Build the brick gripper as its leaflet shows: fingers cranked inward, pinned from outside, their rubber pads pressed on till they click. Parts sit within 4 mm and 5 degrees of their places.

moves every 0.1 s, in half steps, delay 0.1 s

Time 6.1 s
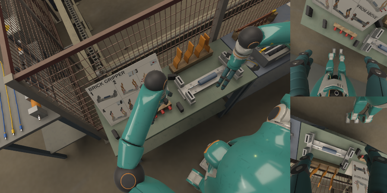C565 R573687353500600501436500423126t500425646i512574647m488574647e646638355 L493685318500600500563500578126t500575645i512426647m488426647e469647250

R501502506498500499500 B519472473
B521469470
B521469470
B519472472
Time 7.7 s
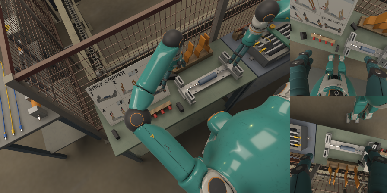C565 R593687380500600500425500433126t500425646i512574647m488574647e666638369 L508686357500600500574500567126t500575645i512426647m488426647e475647293

E452503
E420505
E400506
E399506
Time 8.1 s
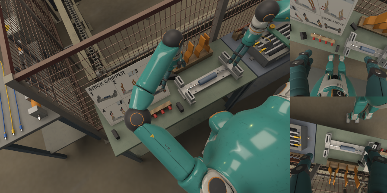C565 R593687380500600500425500433126t500425646i512574647m488574647e666638369 L508686357500600500574500567126t500575645i512426647m488426647e475647293

E419505
E451503
hold
hold
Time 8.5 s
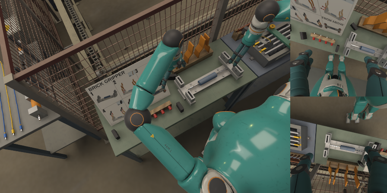C565 R593687380500600500425500433126t500425646i512574647m488574647e666638369 L508686357500600500574500567126t500575645i512426647m488426647e475647293

hold
hold
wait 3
R500500502500498500500
R500500504500494502500
